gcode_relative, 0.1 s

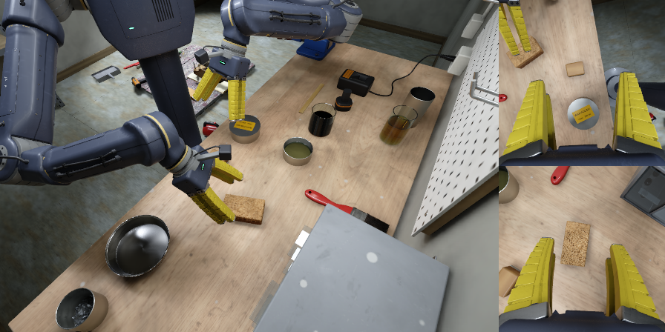R 662 -40 89, 36 45 -82, 79 -61 1, 88. L 432 40 160, 17 -49 -86, -94 -34 0, 110. Camera 957 -143 626, -53 28 -80, 50 87 -3

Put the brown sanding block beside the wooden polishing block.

T1 G91 G1 X-0.2 Y5.4 Z-8.3 A-0.1 B0.3 C-0.4 S88.1
